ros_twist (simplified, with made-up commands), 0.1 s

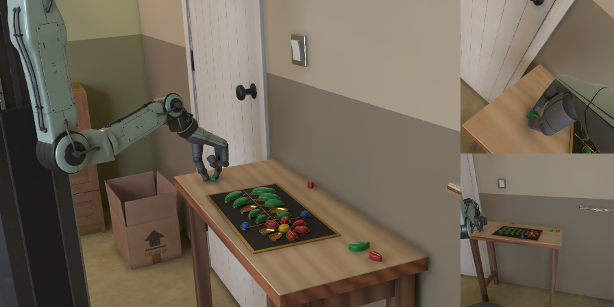R 133 465 20, 0 0 -100, 40 91 0, 5, tips 19 39 149, 21 73 150, 8 53 89, -13 49 79. Base. Camera 1219 -773 575, -60 74 -29, 79 61 -7

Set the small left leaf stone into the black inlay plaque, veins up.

twist: {linear: {x: 0.004, y: -0.002, z: 0.017}, angular: {x: 0.00, y: 0.00, z: 0.00}}
gripper: {position: 0.000}
thumb: {thumb_x: 0.000, thumb_y: 0.012, thumb_z: -0.005}
index: {index_x: -0.001, index_y: -0.014, index_z: -0.006}
middle: {middle_x: 0.000, middle_y: 0.000, middle_z: 0.000}
ring: {ring_x: 0.000, ring_y: 0.000, ring_z: 0.000}
cmd_vel: {linear: {x: 0.000, y: 0.000}, angular: {z: 0.00}}
